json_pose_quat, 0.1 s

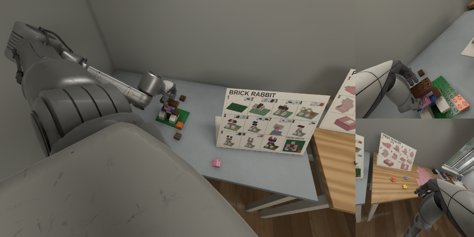R 588 -381 355, 0 0 -100, 100 -2 0, 104, tips 9 -10 133, 25 112 135, 7 113 135, -11 113 131. L 379 539 130, 0 0 -100, -86 -51 0, 42, tips 14 -21 134, 26 -80 135, 7 -80 135, -11 -44 71. Base. Head 55 55. Camera 95 60 767, 33 47 -82, 82 -57 0
{"right": {"position": [0.588, -0.381, 0.355], "rotation": [0.000, 0.714, 0.700, -0.001], "gripper": 0.104, "thumb": [0.009, -0.010, 0.133], "index": [0.025, 0.112, 0.135], "middle": [0.007, 0.113, 0.135], "ring": [-0.011, 0.113, 0.131]}, "left": {"position": [0.379, 0.539, 0.130], "rotation": [0.000, 0.869, -0.495, 0.002], "gripper": 0.042, "thumb": [0.014, -0.021, 0.134], "index": [0.026, -0.080, 0.135], "middle": [0.007, -0.080, 0.135], "ring": [-0.011, -0.044, 0.071]}, "base": [0.000, 0.000, 0.000], "head": [0.959, 0.961]}

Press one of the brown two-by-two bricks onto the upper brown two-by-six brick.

{"right": {"position": [0.589, -0.381, 0.355], "rotation": [-0.001, 0.714, 0.700, 0.000]}, "left": {"position": [0.379, 0.539, 0.136], "index": [0.025, -0.080, 0.135]}}
